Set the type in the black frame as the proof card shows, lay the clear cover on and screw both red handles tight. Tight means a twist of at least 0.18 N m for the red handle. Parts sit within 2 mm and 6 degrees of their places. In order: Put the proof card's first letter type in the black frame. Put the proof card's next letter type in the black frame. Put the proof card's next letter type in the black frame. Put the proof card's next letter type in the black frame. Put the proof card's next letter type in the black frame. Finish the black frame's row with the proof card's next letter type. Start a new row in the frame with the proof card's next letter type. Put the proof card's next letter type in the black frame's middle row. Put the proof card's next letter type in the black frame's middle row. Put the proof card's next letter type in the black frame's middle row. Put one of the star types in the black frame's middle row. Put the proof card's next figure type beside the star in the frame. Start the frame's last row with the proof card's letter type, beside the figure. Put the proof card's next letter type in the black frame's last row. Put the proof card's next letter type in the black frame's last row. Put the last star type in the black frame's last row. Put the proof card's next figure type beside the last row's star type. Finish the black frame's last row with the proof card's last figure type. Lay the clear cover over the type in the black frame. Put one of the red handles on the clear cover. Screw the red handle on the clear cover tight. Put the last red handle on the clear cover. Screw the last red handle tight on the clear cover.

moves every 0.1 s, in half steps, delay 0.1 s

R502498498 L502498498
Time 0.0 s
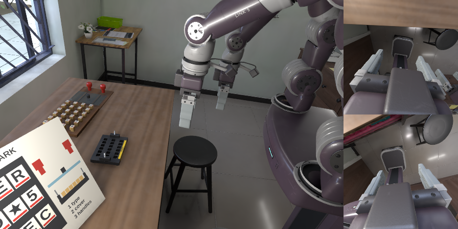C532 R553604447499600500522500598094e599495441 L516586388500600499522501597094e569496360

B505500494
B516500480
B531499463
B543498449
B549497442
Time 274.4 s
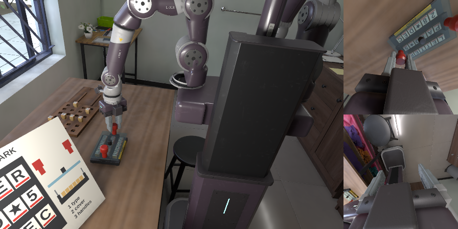C532 R614596506500600501600500491094e614485463 L452647448500600500416500445029e478526450

L500498500500610500500
L500498500502610500500
L500498500502610500500e504500499
L500498500502610500500
L500498500502610502500
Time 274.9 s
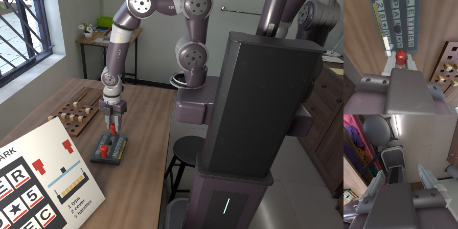C532 R614596506500600501600500491094e614485462 L452647448501600500416501554029e478526450

L500498500502608502500
L500498500502608500500
L500498500502610500500
L500498500502610500500
L500498500502610500500
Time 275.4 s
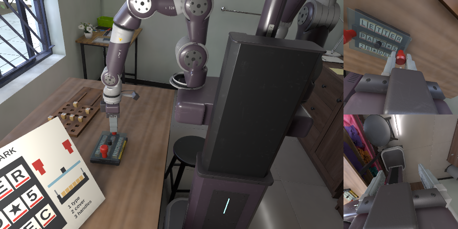C532 R614596506500600501600500491094e614485462 L452647448501600500504500600029e478526450

L500498500502610500500
L500498500502610500500
L500498500502610500500
L500498500502610500500
Re500498500 L500498500502610500500e506502499
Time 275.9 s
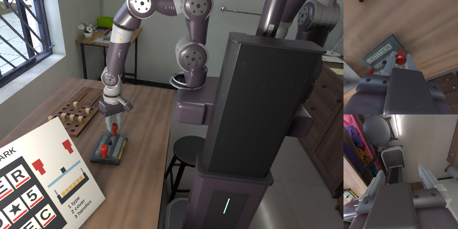C532 R614596506500600501600500491094e614485462 L452647449500600500589500547029e478526450

L500498500502608500500
L500498500502602500500
L500498500500592500500
L500498500500576500500
L500498500500560500500
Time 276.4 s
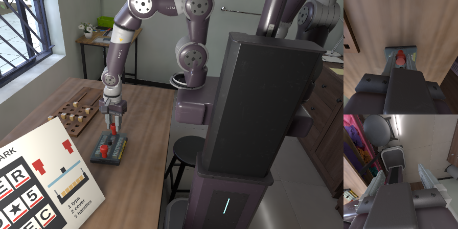C532 R614596506500600501600500491094e614485462 L452647449500600500590500456029e478526450

L500498500500548500500
L500498500500538500500
L500498500500522500500
L500498500502510500500
hold
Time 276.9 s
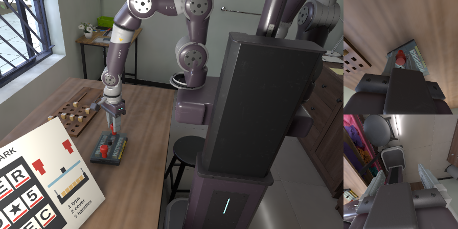C532 R614596506500600501600500491094e614485462 L452647449500600500570500429029e478526450

hold
L500498500500500500511
hold
hold
L502488500
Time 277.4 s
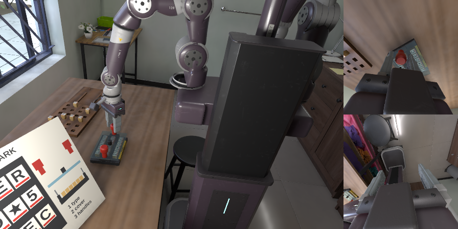C532 R614596506500600501600500491094e614485462 L452647449500600500569500428040e478526450

L502468500
L502444500
L500426498500500500520
Re500498500 L490418498500492500500e522438500
Re500496500 L478416500500478500500e508438500
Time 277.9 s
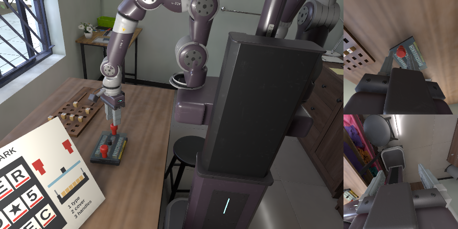C532 R614596506500600501600500491094e614485462 L452636448500600500569500428040e484517450

Re498498502 L464430499500452498500e496454499
L451450499500424498500
L449470499500410498500
L457488500500412498500
L472496499500434500500
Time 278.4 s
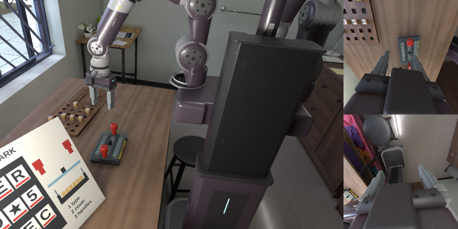C532 R614596506500600501600500491094e614485463 L440620448500600500598500481060e482508450

L486498499500462500500
L496498499500484500500
hold
hold
L502498500
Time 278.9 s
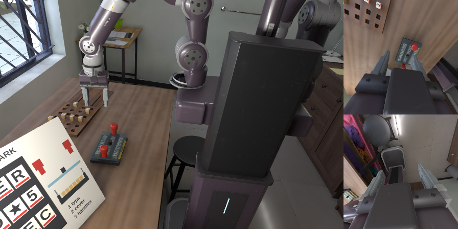C532 R614596506500600501600500491094e614485463 L437620448501600500600499507060e480509450

hold
hold
hold
hold
hold
